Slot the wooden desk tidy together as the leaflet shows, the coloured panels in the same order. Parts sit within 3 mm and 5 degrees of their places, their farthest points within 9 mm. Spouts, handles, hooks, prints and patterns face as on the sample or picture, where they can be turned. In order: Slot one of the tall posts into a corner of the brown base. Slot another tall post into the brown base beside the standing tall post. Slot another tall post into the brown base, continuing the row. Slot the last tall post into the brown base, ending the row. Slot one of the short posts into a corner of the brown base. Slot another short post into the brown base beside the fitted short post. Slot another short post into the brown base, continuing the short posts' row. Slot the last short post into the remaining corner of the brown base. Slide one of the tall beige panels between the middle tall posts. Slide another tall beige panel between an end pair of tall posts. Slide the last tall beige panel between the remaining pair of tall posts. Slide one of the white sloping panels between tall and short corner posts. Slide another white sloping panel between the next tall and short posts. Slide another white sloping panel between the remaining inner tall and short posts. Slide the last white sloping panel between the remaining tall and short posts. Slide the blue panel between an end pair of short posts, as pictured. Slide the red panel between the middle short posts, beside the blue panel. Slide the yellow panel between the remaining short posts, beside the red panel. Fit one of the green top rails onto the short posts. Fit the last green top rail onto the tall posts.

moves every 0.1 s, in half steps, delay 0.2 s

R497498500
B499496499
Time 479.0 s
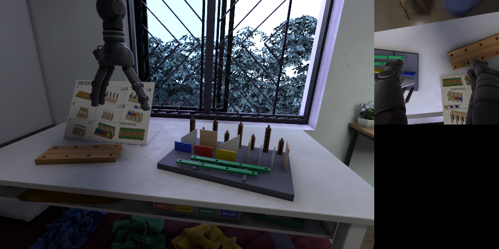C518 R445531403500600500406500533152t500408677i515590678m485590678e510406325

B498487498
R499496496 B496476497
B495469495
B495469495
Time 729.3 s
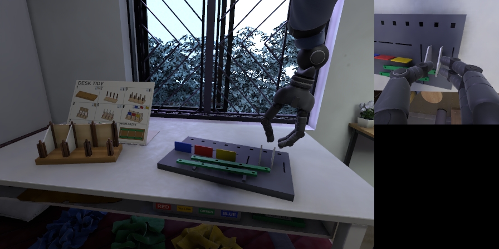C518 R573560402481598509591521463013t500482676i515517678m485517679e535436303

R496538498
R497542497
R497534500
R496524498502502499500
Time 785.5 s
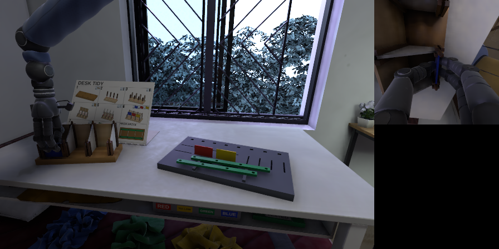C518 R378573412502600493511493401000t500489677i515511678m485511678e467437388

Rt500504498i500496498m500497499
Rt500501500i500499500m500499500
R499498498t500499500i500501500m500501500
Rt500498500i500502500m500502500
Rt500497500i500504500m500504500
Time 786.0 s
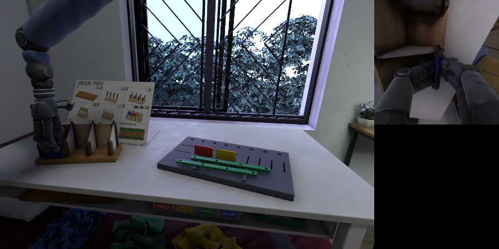C518 R378573412502600493511493401001t500488677i515512678m485511679e467437388

Rt500496500i500505500m500505500
Rt500493500i500505500m500505500
Rt500495500i500503500
hold
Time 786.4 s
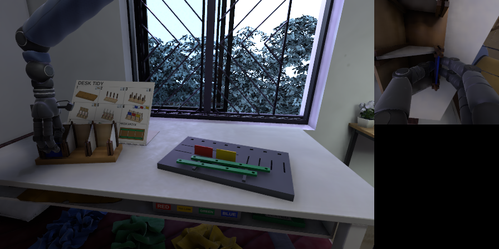C518 R378574412502600493511493401010t500483677i515517678m485516678e467437388

R497498500
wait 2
R499494498
R499486498
R499476498
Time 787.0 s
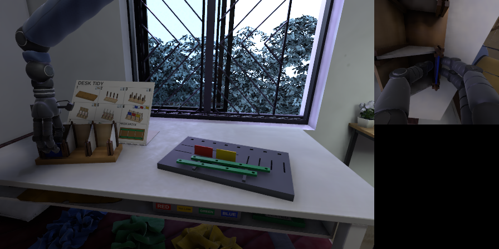C518 R378573412502600493511493401015t500480677i515518678m485518678e467437388

R503458500e506468492
R513440499
R537428500500504500500
R559428501500508500500
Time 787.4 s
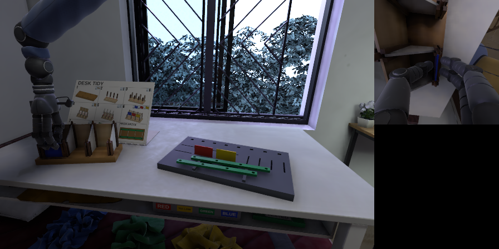C518 R380565412502600493511493401015t500480677i515518678m485518678e469430386

R584442502500510500500
R596464504500510500500e578476440
R603484503500510500500e577486439
R606496503500512500500e574498438
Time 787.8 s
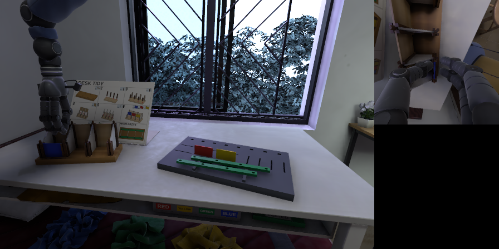C518 R396554413501600494505494400015t500480677i515518678m485518678e483423375

R608504502502512499500e571504438
R606504503502512499500
R605504502502512499500
R605506502500512497500
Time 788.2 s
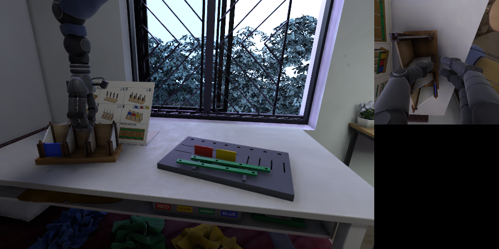C518 R416554413500600494498494400015t500480677i515518678m485518678e499422361

R606504503500510497500e551506443
R606504503502512499500e549506441
R606504503502512499500e547506441
R605504502502512499500e541510446
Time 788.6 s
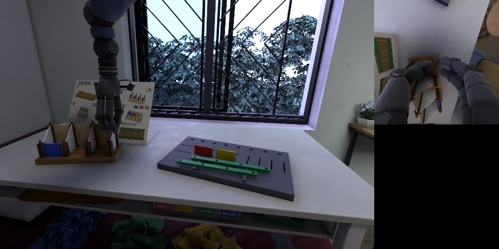C518 R442555415500600495488495401015t500480677i515518678m485518678e510423348

R606506503502512499500e539508445
R606504503502512499500
R605504502502510499500
R606504503502510499500
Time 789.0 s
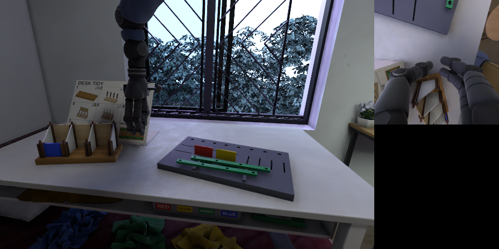C518 R462557415499600495480495402015t500480677i515518678m485518678e519425337

R608504502502512499500e524510461
R605504502502512499500
R603506503503512497500
R602510501502512496500
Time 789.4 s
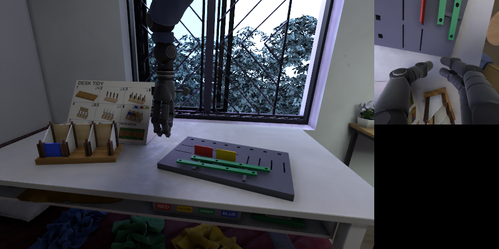C518 R485558416498600496472495404015t500480677i515518678m485518678e524426327

R594514501500510497500
R581518501502508499500e508518491
R561522500502508499500e505516496
R543524500
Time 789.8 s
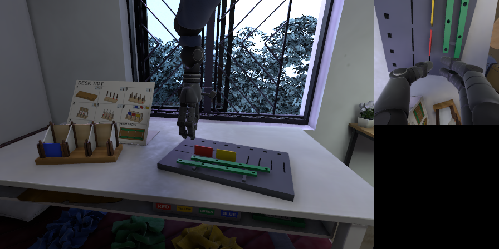C518 R508562417499600497464496407015t500480677i515518678m485518678e527430322

R521520500
R508514501e504530502
R499506498e504524499
R497502497502502499500
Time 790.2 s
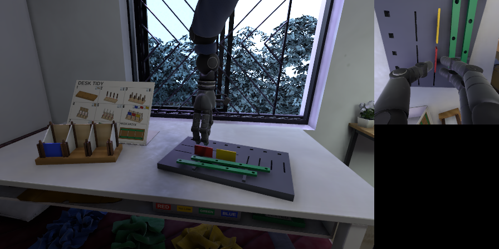C518 R515566418499600497462497407015t500480677i515518678m485518678e528433322

hold
hold
hold
hold
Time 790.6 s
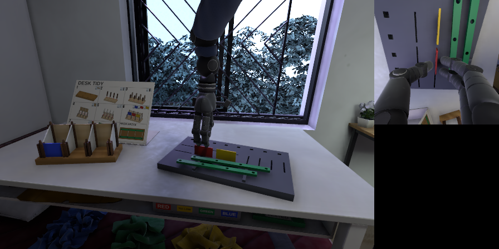C518 R515567417499600498461498408015t500480677i515518678m485518678e528434321

R497504497
R496516498
R496528498499500498500
R497536500
R499530498
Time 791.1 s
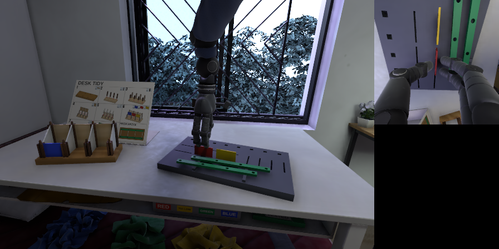C518 R514570417499600498462497408015t500480677i515518678m485518678e528436323

R499518498
hold
R496500498
Rt500506500i500496500m500495500
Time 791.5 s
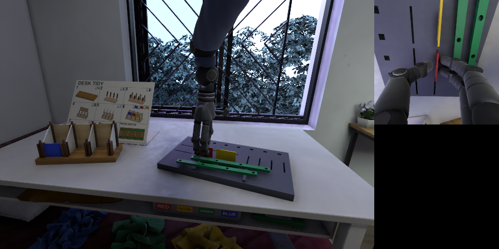C518 R515576418500600497461497408015t500480677i515518678m485518678e528439324

Ri500495500m500494500
Rt500506500i500495500
R497496497t500506500i500495500m500494500
Rt500506500i500495500m500494500
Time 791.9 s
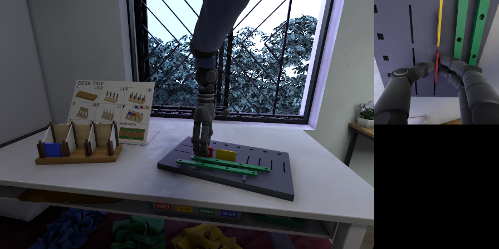C518 R514576418500600497462497408006t500485677i515515678m485514679e528439324

Rt500502500i500495500m500498500
Rt500503498i500498499m500497498
Rt500506497i500497498m500495497
R497496500t500508497
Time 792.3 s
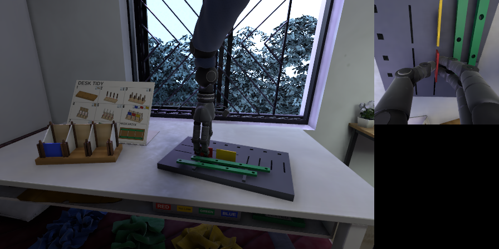C518 R514576417500600497462497408001t500487678i515511679m485511679e528439324

R497486500t500507497i500497498
R497474500
R494460500i500496498
R486450499e499476496
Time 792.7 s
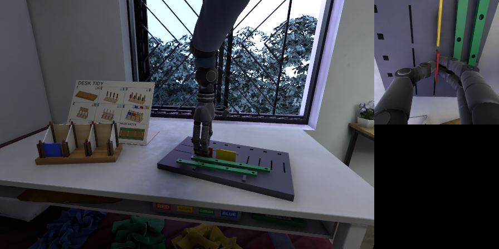C518 R514575417500600497462497408000t500489677i515512678m485511678e528438323

R462446499500496500500
R431450497500492500500
R407458496500488500500
R392464498500486500500e484482527
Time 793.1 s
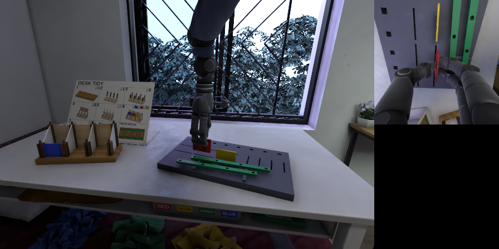C518 R509565417500600497463498407000t500489677i515512678m485511678e528432322

R387470498498486501500e482482531
R385472496498486501500e479486537
R387476495498486501500e479488537
R385476496498486501500
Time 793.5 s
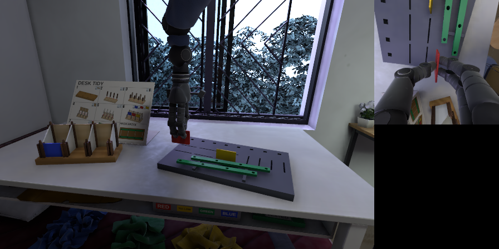C518 R487559417500600498472498404000t500489677i515512678m485511678e524428328

R385476496498488501500
R383476496498486501500
R385476496498486501500e465486551
R385474496498486501500e461482553
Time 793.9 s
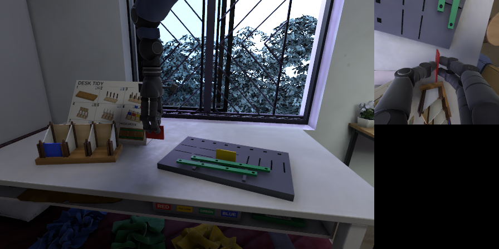C518 R460554416501600497483497401000t500489677i515512678m485511678e518425337

R384474498500486500500e458486555
R383476496500486500500e456492557
R385476496498488501500e452488558
R385476496498486501500e448490559
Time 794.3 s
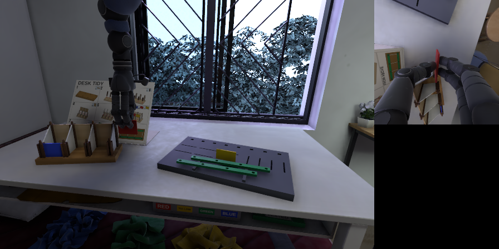C518 R440550415501600497492497400000t500489677i515512678m485511678e509421350

R385480496498486501500e445492559
R384486495500486503500e442498558
R393500495501488502500e441504557
R408514498500490500500e448514553
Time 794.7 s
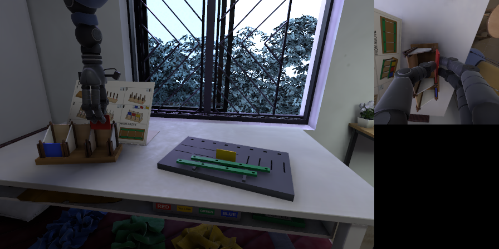C518 R416546414501600496502496400000t500489677i515512678m485511678e496418363

R434530497498492501500e460528543
R458536497498494501500e475530529
R480532499
R493520498
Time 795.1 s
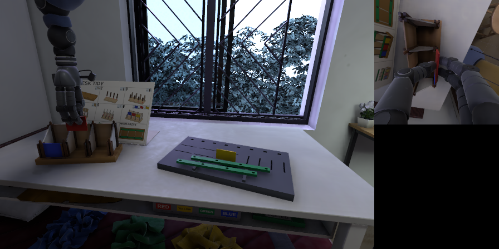C518 R399550414502600496509496401000t500489677i515512678m485511678e486422373

R497508497
hold
hold
R497498500
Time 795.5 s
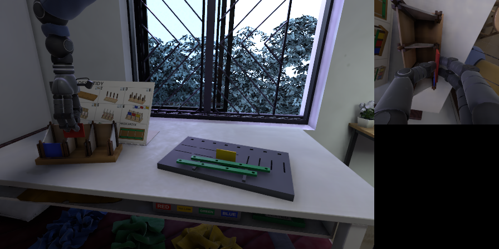C518 R398554413501600496510496401000t500489677i515512678m485511678e485424374

hold
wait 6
R497500500500498500500
R497502500497496500500
R497504500497496500500
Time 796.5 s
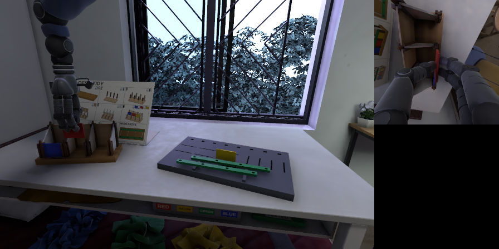C518 R398554414501600496510496401000t500489677i515512678m485511678e485424374

R496504501497496500500
R496508501
R497510500
R499510498
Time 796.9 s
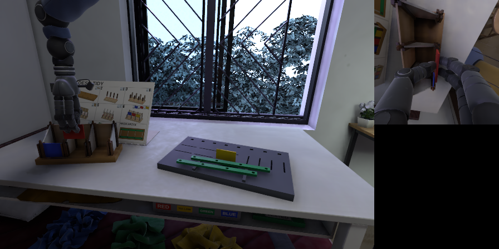C518 R397556414501600494513494401000t500489677i515512678m485511678e484425375

R497508497
R496504498
hold
R497498500
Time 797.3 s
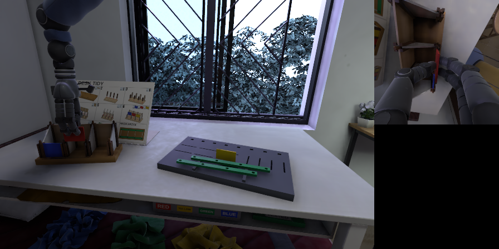C518 R397558414501600494513494401000t500489677i515512678m485511678e484427375

hold
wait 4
R499498498497500500500
R499500498
R499504498
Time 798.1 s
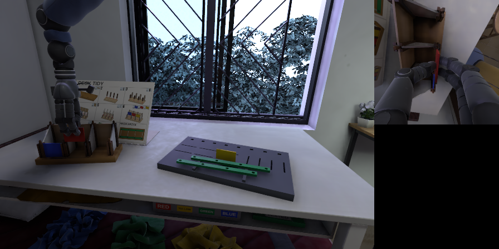C518 R397558414501600493513493401000t500489677i515512678m485511678e484427375

R496506498
R496506498
R497506500
R499506498
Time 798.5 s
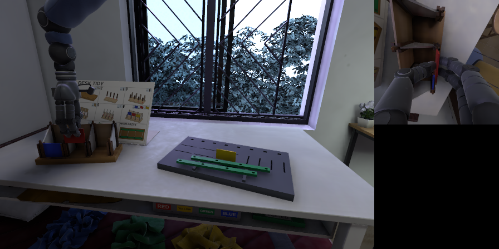C518 R397560414501600493513493401000t500489677i515512678m485511678e484428376

R499504498
hold
hold
hold
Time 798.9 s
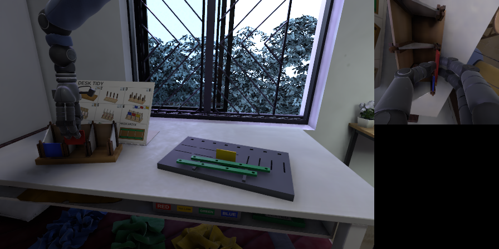C518 R397561414501600493513493401000t500489677i515512678m485511678e484429376

R497508500
R497518500
R497532497
R499540498502502499500e498526507
R499538498
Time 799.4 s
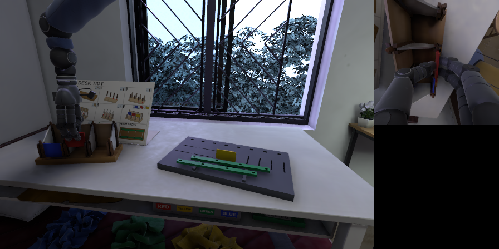C518 R397565414501600493513493401000t500489677i515512678m485511678e484432377

R497528500
R496520498
R496514498
R499506498
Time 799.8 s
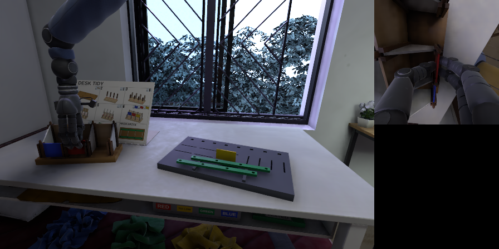C518 R397572414501600493512493401000t500489677i515512678m485511678e483436378

R499500498
hold
hold
hold
hold
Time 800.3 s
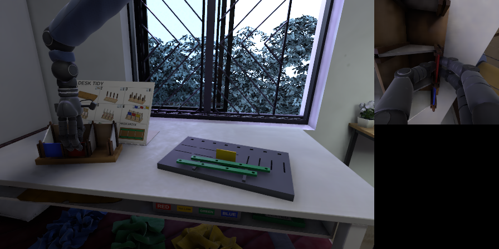C518 R397573414501600493512493401000t500489677i515512678m485511678e483437378

hold
Rt500503499i500498499m500497499
Rt500501500i500499500m500499500
Rt500498500i500501500m500502500
Rt500497500i500503500m500503500
Rt500496500i500504500m500504500
Rt500493500i500507500m500506500
R497496500i500504500
Ri500502500
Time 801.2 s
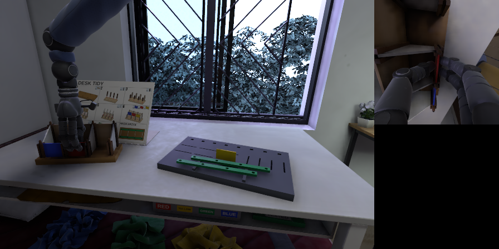C518 R397573414501600493512493401009t500484677i515516678m485515679e483437378

hold
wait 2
R499496498
R499490498
R499480498
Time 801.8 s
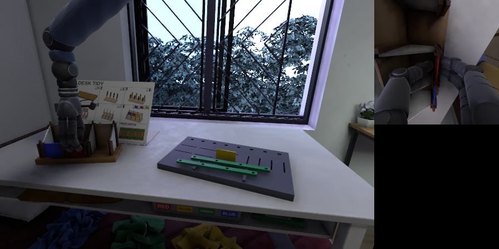C518 R397573414501600493512493401016t500480677i515518678m485518679e483437378

R503464497500502500500t500501499m500499499
R511444498
R534432500500504500500e534454465
R562432499500508500500e549450450
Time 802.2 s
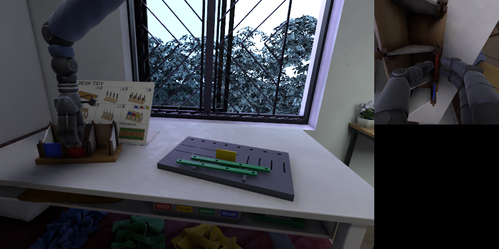C518 R399566414501600494511493401014t500481676i515518678m485518678e485432376

R588446495500510500500
R604466494500512500500
R610486495502512499500
R612498495502512499500e566502429
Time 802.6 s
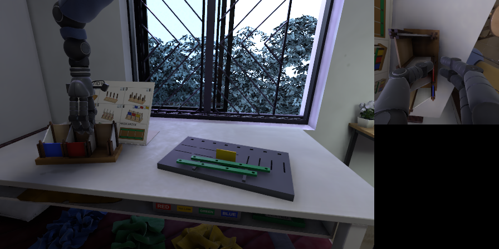C518 R416555413500600494505494400014t500481676i515518678m485517678e497424363

R610504495500512500500e560504432
R612506495500512500500e557508432
R611506494502512499500e553510433
R611506494500512497500e549508434
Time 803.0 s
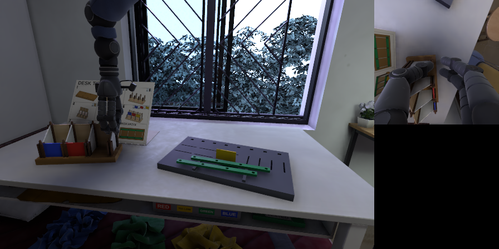C518 R440556413499600495496495400014t500481676i515518678m485517678e511425348

R611506494502512499500e544510435
R611506494502512499500
R611506494500512497500
R610506495500512497500
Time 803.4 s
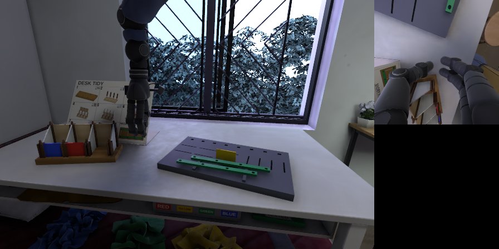C518 R467558411499600496486495401014t500481676i515518678m485517678e521426334

R612506495503514497500e528510449
R611506494503514497500
R612504495502512499500
R611504494500512497500
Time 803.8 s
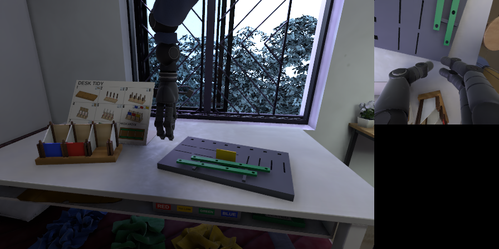C518 R488559411499600496477496403014t500481676i515518678m485517678e527428322

R614506494500512497500e515510468
R608506493502512499500e512508474
R605506496503512497500
R597510495503510497500
